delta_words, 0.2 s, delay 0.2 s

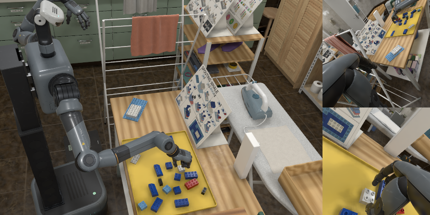R 193 1278 956, 0 100 0, 100 0 9, 25, tips 17 18 123, 26 75 125, 6 43 75, -13 40 67. L -435 925 1671, 0 100 0, -93 0 38, 96, tips 17 13 122, 29 -106 123, 6 -107 125, -18 -107 121. Base. Camera 2129, 5 68 73, 100 -7 0

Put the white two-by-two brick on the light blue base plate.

R left 1 down 21 tipaway 0 close 9t500505500i500493500m500500500r500500501 L right 0 B500500500
